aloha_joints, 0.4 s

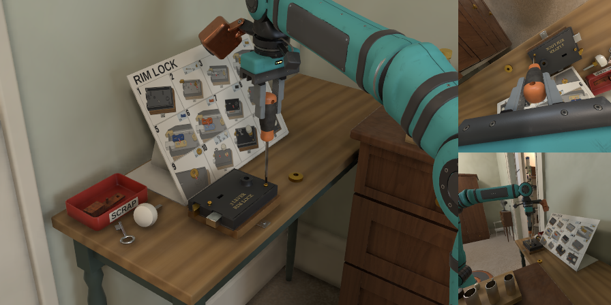R joints -1 6 81 0 92 -12, 721 11 227, 0 0 -100, -22 98 0, 31. Base. Camera -200 497 725, 79 -35 -50, -40 -92 1
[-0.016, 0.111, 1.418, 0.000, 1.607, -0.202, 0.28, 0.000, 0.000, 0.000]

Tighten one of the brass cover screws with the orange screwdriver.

[-0.024, 0.105, 1.425, 0.001, 1.604, -1.231, 0.00, 0.000, 0.000, 0.000]
